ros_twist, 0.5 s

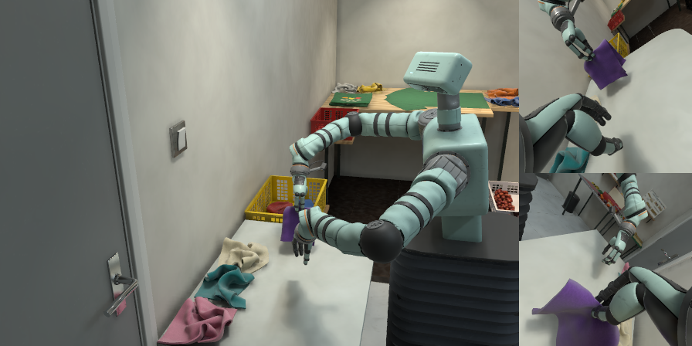R 486 13 272, 0 2 -100, -6 100 2, 4, tips 12 23 105, 18 39 105, 3 40 106. L 436 215 212, 3 -5 -100, -57 82 -6, 34, tips 13 -16 105, 18 -62 105, 3 -62 105. Base. Camera 147 1504 997, 29 -89 -36, -96 -29 -3

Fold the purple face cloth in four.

right_twist: {linear: {x: -0.001, y: -0.003, z: 0.026}, angular: {x: 0.00, y: 0.00, z: 0.00}}
right_gripper: {position: 0.000}
right_thumb: {thumb_x: 0.000, thumb_y: 0.000, thumb_z: 0.000}
right_index: {index_x: 0.000, index_y: 0.000, index_z: 0.000}
right_middle: {middle_x: 0.000, middle_y: 0.000, middle_z: 0.000}
left_twist: {linear: {x: 0.000, y: 0.000, z: 0.000}, angular: {x: 0.00, y: 0.00, z: 0.00}}
left_gripper: {position: 0.034}
left_thumb: {thumb_x: 0.000, thumb_y: 0.000, thumb_z: 0.000}
left_index: {index_x: 0.000, index_y: 0.000, index_z: 0.000}
left_middle: {middle_x: 0.000, middle_y: 0.000, middle_z: 0.000}
cmd_vel: {linear: {x: 0.000, y: 0.000}, angular: {z: 0.000}}
